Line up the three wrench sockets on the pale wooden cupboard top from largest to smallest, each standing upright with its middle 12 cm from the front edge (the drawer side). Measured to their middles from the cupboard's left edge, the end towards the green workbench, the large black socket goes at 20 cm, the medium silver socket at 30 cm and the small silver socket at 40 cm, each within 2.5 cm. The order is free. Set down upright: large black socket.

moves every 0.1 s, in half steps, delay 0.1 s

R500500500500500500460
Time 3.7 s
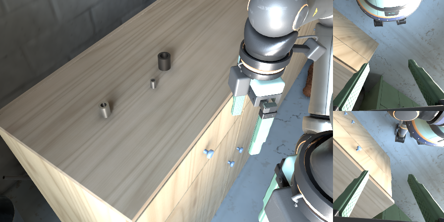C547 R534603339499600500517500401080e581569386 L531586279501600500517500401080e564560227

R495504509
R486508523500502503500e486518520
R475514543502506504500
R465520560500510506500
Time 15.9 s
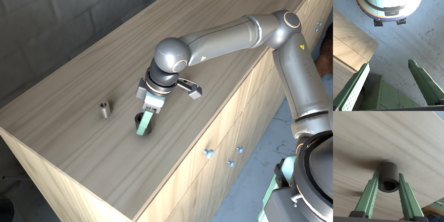C547 R482640375467594506485501401034e565593404 L531586279501600500517500401080e564560227

R500510500500500500528
hold
hold
hold
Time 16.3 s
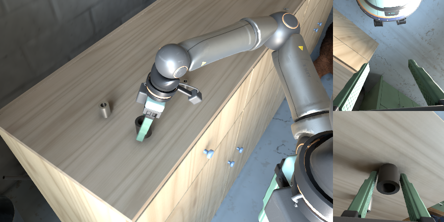C547 R482643374466594505485500401051e565594405 L531586279501600500517500401080e564560227

hold
hold
hold
hold
R500484500
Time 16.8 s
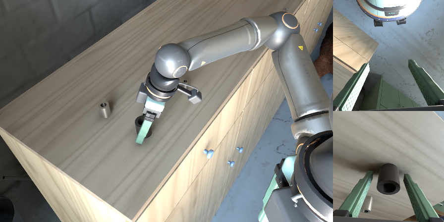C547 R482643375466594505485500401062e565594405 L531586279501600500517500401080e564560227

R497466500
R494448503
R489442506500500500489
R471450516
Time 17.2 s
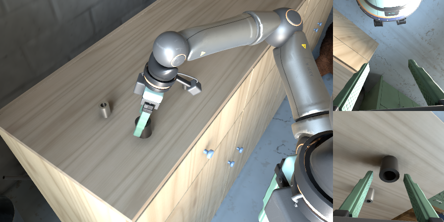C547 R481635375466594505485500401062e565591403 L531586279501600500517500401080e564560227

R451468528
R433488541500502500500
R422502547
R425510547501502501500
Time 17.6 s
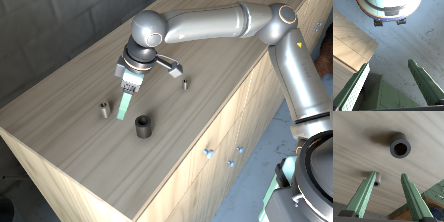C547 R470629382467594505484500401051e558585398 L531586279501600500517500401080e564560227

R434514540501502501500
R451514531
R467510521
R485506510
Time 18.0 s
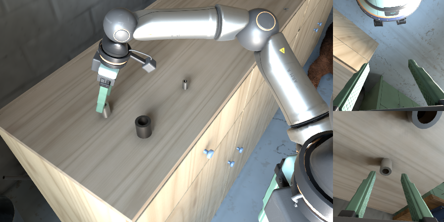C547 R457632389467594505484500401051e547585392 L531586279501600500517500401080e564560227

hold
R500500500
hold
R500502500
R500514503
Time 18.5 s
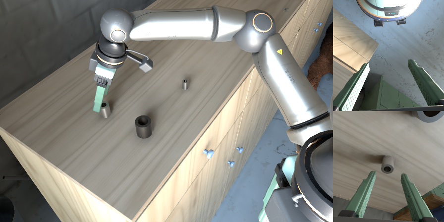C547 R456632390466594506484500401051e546586392 L531586279501600500517500401080e564560227

R500528506500502500500
R500538506
R500540503
R500532500
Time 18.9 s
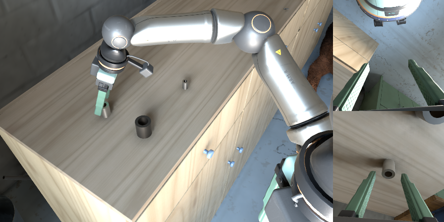C547 R455637391467594506483500401051e546587393 L531586279501600500517500401080e564560227

R500520500
R500510500
hold
hold
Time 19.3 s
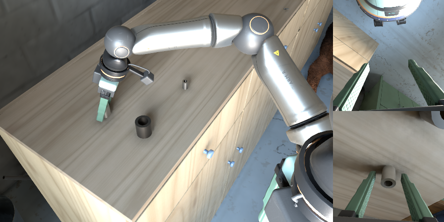C547 R455642391467594506483500401051e546589394 L531586279501600500517500401080e564560227

R500500500500500500460
R500500500500500500460
R500500500500500500460
R500500500500500500463
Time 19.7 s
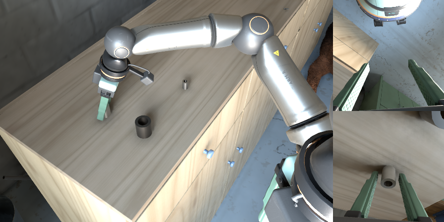C547 R455642391467594506483500401037e546589394 L531586279501600500517500401080e564560227

hold
hold
R500496500
R500486500
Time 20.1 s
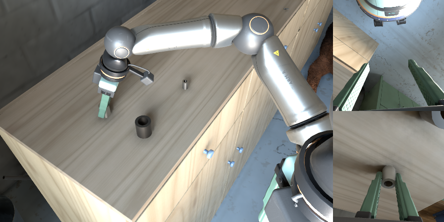C547 R455642391467594506483500401024e546589394 L531586279501600500517500401080e564560227

R500474500
R500470500
R500472500
R499482499
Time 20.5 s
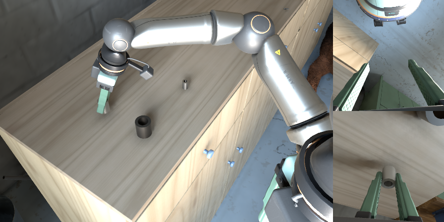C547 R455637391467594506483500401024e546588393 L531586279501600500517500401080e564560227

hold
R500500500
hold
R503500500
R516498501
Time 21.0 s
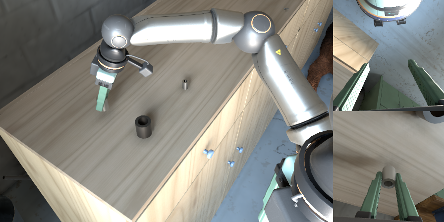C547 R455636391467594506483500401024e546587393 L531586279501600500517500401080e564560227

R533494504500502500500
R554492507500504500500
R572492508500506500500
R585494509500508500500
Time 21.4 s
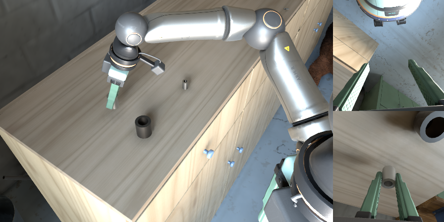C547 R464635392466594507481500402024e552588397 L531586279501600500517500401080e564560227

R592496511499508499500
R585502509500508497500e555566544
R574504507500508497500e540570536
R567508508500506497500e546544522
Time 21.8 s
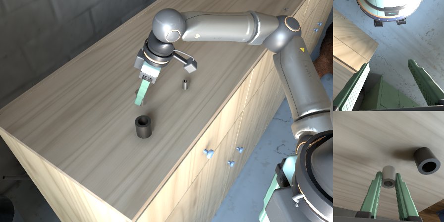C547 R482635394466594508475500403024e567598407 L531586279501600500517500401080e564560227

R565518507501506499500e560516510
R561526506501506499500e564500503
R540530505
R518528504
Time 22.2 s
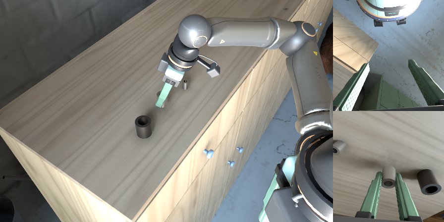C547 R495639395466594510471500404024e579604410 L531586279501600500517500401080e564560227

R504520501
R500510500500500500526
hold
hold
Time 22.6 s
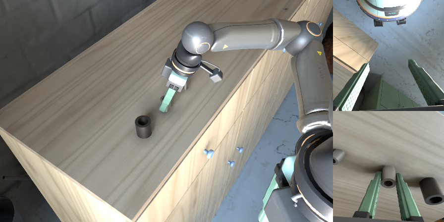C547 R496643396467594510471500404028e582604410 L531586279501600500517500401080e564560227

R500500500
hold
hold
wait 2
R500486500
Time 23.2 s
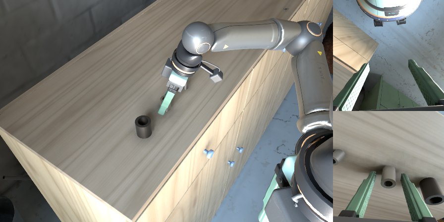C547 R496643396467594510471500404050e582603410 L531586279501600500517500401080e564560227

R500468500500500500530
R500450500
R501436499
R513428490
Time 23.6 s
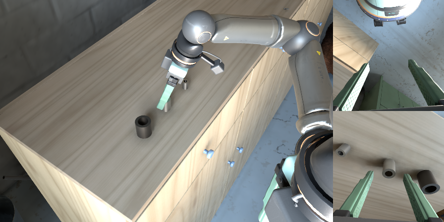C547 R497634396467594510471500404065e581603409 L531586279501600500517500401080e564560227

R525428480
R538440472
R542460471
R538474475
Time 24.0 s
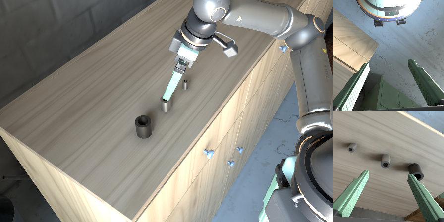C547 R503621391467594510471500404080e581598408 L531586279501600500517500401080e564560227

R526484481
R514494491
hold
hold
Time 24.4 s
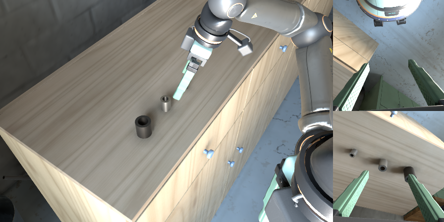C547 R508618388467594510471500404080e584597407 L531586279501600500517500401080e564560227

hold
hold
hold
hold
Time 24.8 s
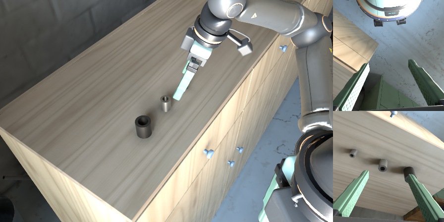C547 R508618388467594510471500404080e584597407 L531586279501600500517500401080e564560227

hold
hold
hold
hold
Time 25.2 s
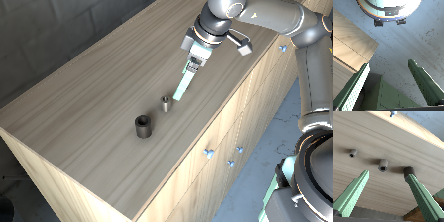C547 R508618388467594510471500404080e584597407 L531586279501600500517500401080e564560227

done
